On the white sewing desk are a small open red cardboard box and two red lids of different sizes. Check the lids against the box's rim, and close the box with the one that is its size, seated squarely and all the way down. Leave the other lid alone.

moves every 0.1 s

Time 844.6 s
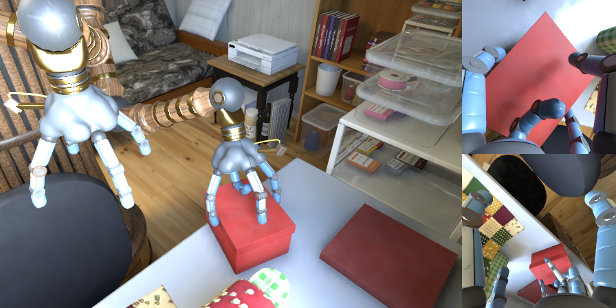C537 R436602373500600500570500571195t500390679i609500679m500609679r391500679e402572462 L512648393519591462540458418034t500579678i588500683m500526613r412500683e413623465

L498507500
L499508501
L499508501
L498507500
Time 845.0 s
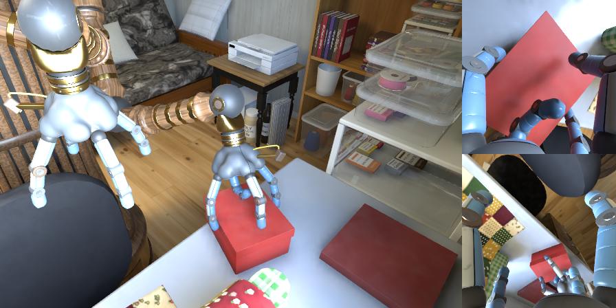C537 R436602373500600500570500571195t500390679i609500679m500609679r391500679e402572462 L512652393519591462539458418034t500579678i588500683m500526613r412500683e413624466

L498506500
L499503500
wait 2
Lt500503500i502500500r498500500
Li505500499r495500499
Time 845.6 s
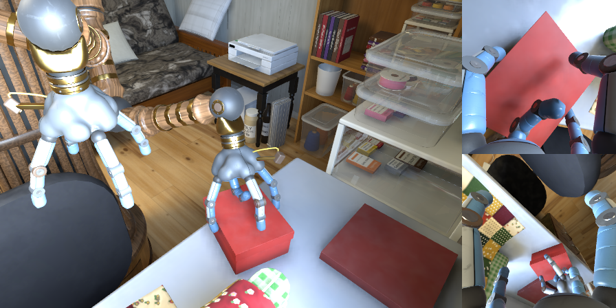C537 R436602373500600500570500571195t500390679i609500679m500609679r391500679e402572462 L512654393519591462539458418035t500580678i589500683m500526613r411500683e412624467

Lt500503500i505500499r495500499
Lt500502500i505500499r495500499
Lt500502500i505500499r495500499
Li505500499r495500499
